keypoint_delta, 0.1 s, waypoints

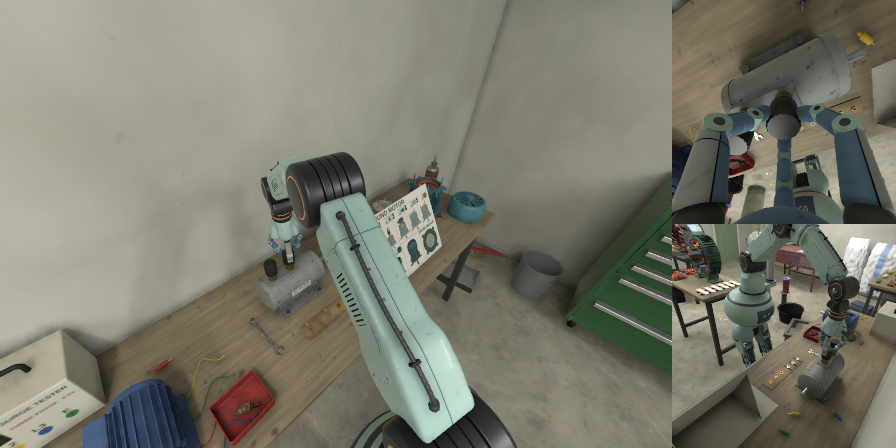R -161 623 629, 0 100 0, 98 0 -20, 33, tips 0 -25 146, 20 12 146, -22 13 146. Base. Camera 826, 0 62 78, 100 0 0

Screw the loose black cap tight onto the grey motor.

R500498499513500497486500503t500522490i474485485m525482484 B500500500
